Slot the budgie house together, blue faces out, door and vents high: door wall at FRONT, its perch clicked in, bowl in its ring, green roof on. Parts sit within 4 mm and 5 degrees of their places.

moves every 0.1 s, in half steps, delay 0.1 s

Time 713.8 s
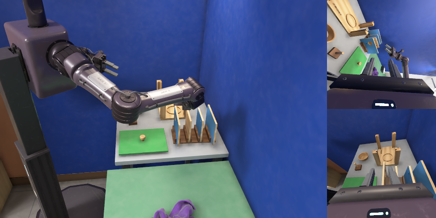C533 R524665536476553581597507524040e474615441 L440645572592529473522406472040e306656594

B530525551
B524519539
B516512525
R498498492502500500500 B507505511
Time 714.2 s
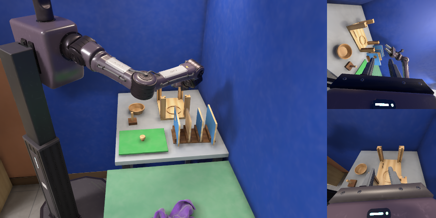C533 R521665569467554577593507535040e483615466 L433645594594529484525406475040e299657600

R498498490
hold
hold
hold
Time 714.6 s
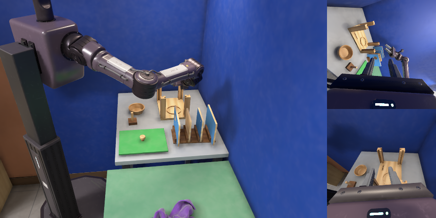C533 R521665569466553578593507536040e484615470 L433645594595529485525406475040e298657600

hold
hold
hold
hold
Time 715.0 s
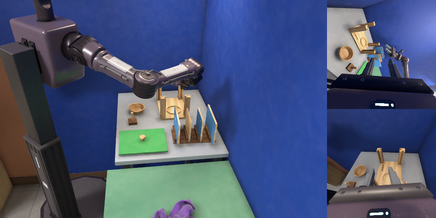C533 R521665571466553577593507536040e484615471 L433645596595529485525406475040e298657601

hold
R507502484495502497494
R522508469487506497500
R540516447478510494500
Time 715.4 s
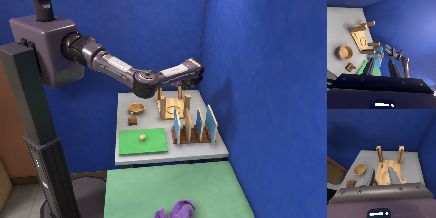C533 R524666567468557576594507534034e484614470 L433645595595529485525406475040e298657601

R554524425474514491500
R563524411469516488500
R568526406466518487500e506476501
R568528408467518489500e508476509
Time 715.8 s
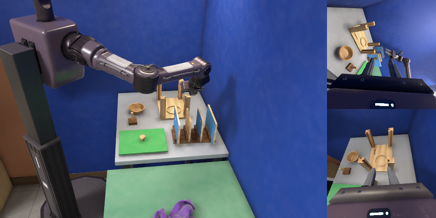C533 R538672549482575564598506521034e485607469 L433645595595529485525406475040e298657601

R565530410469518488500
R555530425475516489500
R541534442479512490500
R522532467487508495500
